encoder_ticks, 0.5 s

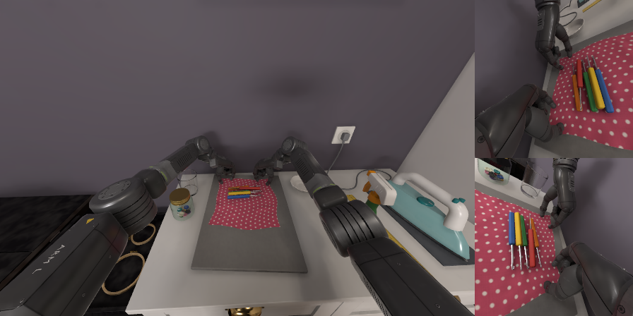R joints 81 2 -27 29 55 -75 -50, 703 -85 239, 0 0 -100, 52 86 0, 20, tips 15 22 124, 15 72 126, 7 44 74, -10 40 66, -21 39 59. L joints 90 9 -78 28 102 -61 -44, 707 79 239, 0 0 -100, -55 83 0, 20, tips 15 -23 124, 15 -72 125, 6 -43 75, -10 -40 66, -21 -39 59. Torso joints 224. Base. Camera 142 4 705, 85 4 -52, 4 -100 0
2964,2076,1740,2377,2669,1194,1484,20,15,22,124,15,72,126,7,44,74,-10,40,66,-21,39,59,3073,2146,1162,2366,3208,1351,1543,20,15,-23,124,15,-72,125,6,-43,75,-10,-40,66,-21,-39,59,224,0,0,2048

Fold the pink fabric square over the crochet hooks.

2989,2057,1741,2317,2670,1213,1462,7,15,31,124,16,60,126,6,44,74,-10,39,65,-22,39,59,3076,2116,1167,2315,3210,1344,1521,9,15,-30,125,15,-63,126,6,-43,74,-10,-40,66,-21,-39,59,224,0,0,2048
